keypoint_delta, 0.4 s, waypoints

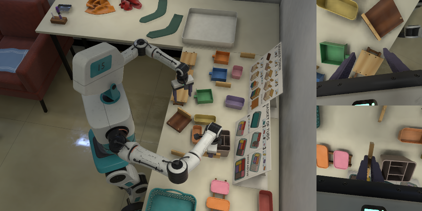R 186 1527 743, 0 100 -1, 19 0 98, 10. L 50 1553 1165, 0 100 0, -94 0 -35, 89. Base. Camera 2470, -6 81 58, 100 7 0

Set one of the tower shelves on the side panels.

R428495595498499512501499491 L492514576455500558545501445 B500500500
